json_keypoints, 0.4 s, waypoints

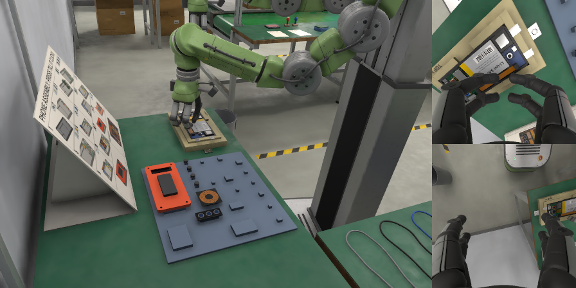R 472 -241 213, 0 0 -100, 0 100 0, 126, tips 18 -74 147, 18 74 147, -18 74 147, -18 -74 147. L 524 65 40, 2 -1 -100, 41 91 0, 15, tips 18 15 131, 18 -15 130, -18 -15 130, -18 15 130. Camera 558 938 537, -12 -83 -54, -99 12 5
{"right": {"points": [471.9, -241.3, 332.9, 471.7, -314.3, 212.8, 471.7, -168.2, 212.9], "thumb": [18.4, -73.8, 146.7], "index": [18.4, 73.6, 146.7], "middle": [-18.4, 73.7, 146.7], "ring": [-18.4, -73.7, 146.7]}, "left": {"points": [521.5, 66.5, 159.5, 530.6, 81.1, 39.5, 516.5, 49.5, 39.6], "thumb": [18.3, 15.2, 131.1], "index": [18.4, -15.4, 130.4], "middle": [-18.4, -14.7, 130.1], "ring": [-18.4, 14.6, 130.2]}}

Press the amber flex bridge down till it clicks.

{"right": {"points": [472.0, -241.3, 332.8, 471.8, -314.2, 212.8, 471.8, -168.1, 212.9]}, "left": {"points": [526.9, 61.1, 156.8, 531.0, 77.8, 36.8, 527.2, 43.5, 36.9], "thumb": [18.3, 15.3, 131.1], "index": [18.4, -15.5, 130.9], "middle": [-18.4, -14.8, 130.0], "ring": [-18.4, 14.7, 130.1]}}
